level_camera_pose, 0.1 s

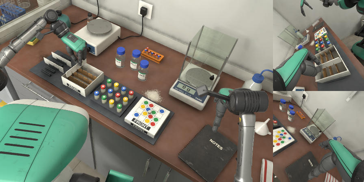R 306 586 429, 1 100 0, 30 0 95, 96, tips 15 -12 123, 21 106 124, 4 106 125, -13 107 122, -28 104 102. L -200 726 775, 10 99 -7, -91 12 40, 0, tips 15 -39 124, 17 -52 126, 7 -44 64, -10 -42 58, -21 -42 52. Base. Camera 1724, 6 76 65, 100 -8 0
R577646357501600500530500595096t500500500i500500500m500500500r500500500l500500500 L450681444510599493409512540000t500500500i500500500m500500500r500500500l500500500 B500500500

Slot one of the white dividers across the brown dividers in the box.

L450682444511599492408514538000t501493498i501507497r500501500l501501501
